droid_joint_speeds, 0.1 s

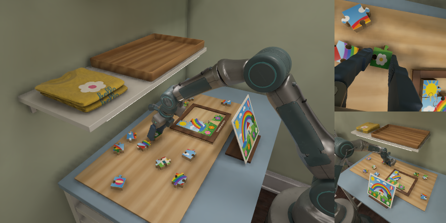R joints -8 35 91 -9 31 -167, 712 81 32, 39 -3 -92, 3 -100 4, 44. Torso joints 18. Base. Camera 75 653 694, 60 -59 -54, -71 -71 -1

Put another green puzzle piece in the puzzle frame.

[0.00, -0.09, -0.07, 0.04, 0.16, -0.05, 0.62, 0.000, 0.000, 0.000, 0.00]
